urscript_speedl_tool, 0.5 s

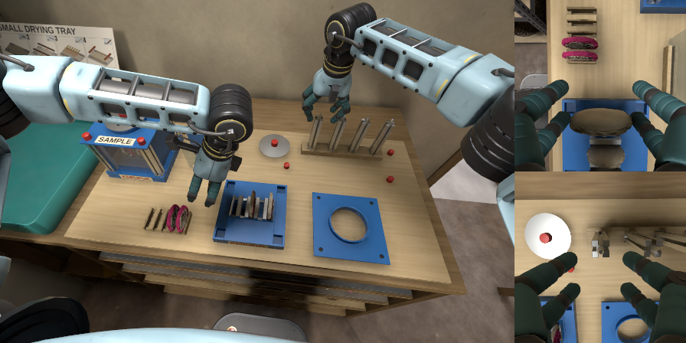R 172 411 488, 2 99 14, 99 0 -12, 43, tips 19 -30 131, 19 30 131, -19 30 131, -19 -30 131. L -118 441 282, -35 93 3, 11 1 99, 62, tips 19 39 131, 19 -39 131, -19 -40 131, -19 41 131. Base. Head 7 54. Camera 1462, 0 81 58, 100 0 0

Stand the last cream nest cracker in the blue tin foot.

speedl(in_tool([-0.001, 0.001, -0.001, 0.00, 0.00, 0.00]), a=5) # right
rq_move(155) # right
set_thumb([0.000, 0.000, 0.000]) # right
set_index([0.000, 0.000, 0.000]) # right
set_middle([0.000, 0.000, 0.000]) # right
set_ring([0.000, 0.000, 0.000]) # right
speedl(in_tool([-0.054, 0.008, 0.032, 0.00, 0.00, 0.00]), a=5) # left
rq_move(114) # left
set_thumb([0.000, 0.000, 0.000]) # left
set_index([0.000, 0.000, 0.000]) # left
set_middle([0.000, 0.002, 0.001]) # left
set_ring([0.000, -0.002, 0.000]) # left
set_base([0.000, 0.000, 0.000])
set_head([0.00, 0.00])
